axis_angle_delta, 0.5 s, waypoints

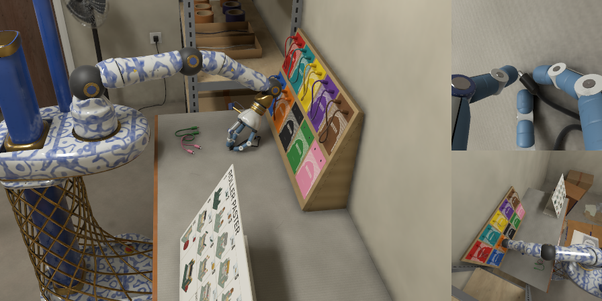R 525 45 17, -61 -30 -73, 66 31 -68, 19, tips 0 -19 147, 15 7 146, -16 7 146. Base. Camera 326 -1332 963, 10 81 -57, 99 -13 -1

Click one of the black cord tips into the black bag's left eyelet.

position: -0.1 0.0 -0.4; rotation: 0.38 0.36 0.85 0.1; gripper: 0.0; thumb: 0.0 0.5 0.0; index: -1.2 -0.2 -0.1; middle: 1.2 -0.2 -0.1
